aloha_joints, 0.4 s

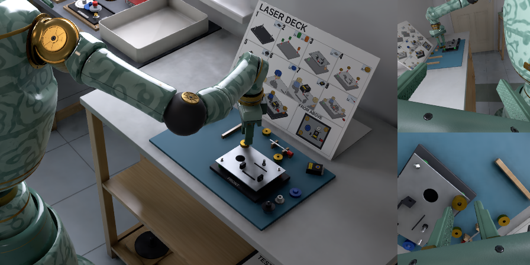R joints -40 70 40 94 105 -96 84, 295 -616 76, 0 0 -100, 90 43 0, 33. L joints 48 36 -42 104 -82 89 -116, 391 43 256, -40 -89 -22, -80 45 -39, 110. Torso joints 298. Base. Camera -965 -903 1195, 72 24 -65, 32 -95 0
[0.844, 0.626, -0.735, 1.819, -1.429, 1.552, -2.030, 1.00, -0.697, 1.217, 0.692, 1.633, 1.833, -1.682, 1.468, 0.30, 0.298, 0.000, 0.000, 0.000]

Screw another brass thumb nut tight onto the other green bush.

[0.847, 0.627, -0.732, 1.824, -1.428, 1.551, -2.024, 1.00, -0.516, 1.596, 0.234, 1.361, 2.072, -1.351, 0.610, 0.30, 0.296, 0.000, 0.000, 0.000]
